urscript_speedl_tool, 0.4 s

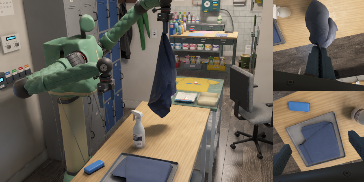R -182 609 1490, 0 100 0, 45 0 89, 110. L 182 293 1905, 0 100 0, 72 0 69, 4. Base. Camera 1861, -1 35 94, 100 3 0

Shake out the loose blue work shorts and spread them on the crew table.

speedl(in_tool([0.003, 0.032, 0.001, -0.03, 0.06, 0.11]), a=5) # right
rq_move(63) # right
speedl(in_tool([0.006, 0.012, 0.000, 0.00, 0.00, 0.13]), a=5) # left
rq_move(255) # left
set_base([0.000, 0.000, 0.000])
